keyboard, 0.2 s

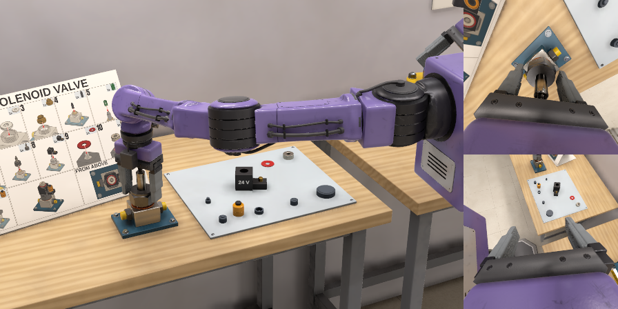R 420 609 1548, -74 67 -5, -18 -14 97, 94. L -215 860 1488, 0 100 0, 87 0 -48, 68. Base. Camera 1782, -1 46 89, 100 2 0

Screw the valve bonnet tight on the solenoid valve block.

L> q23
